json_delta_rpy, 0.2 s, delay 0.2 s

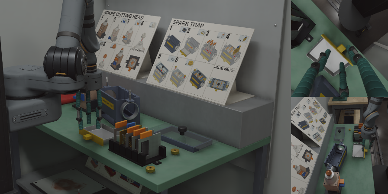R 326 31 65, -1 0 -100, -100 6 1, 56. Camera -563 -1228 625, 65 70 -29, 73 -68 1

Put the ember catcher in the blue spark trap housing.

{"arm": {"position": {"x": 0.0, "y": -0.2, "z": -22.9}}}
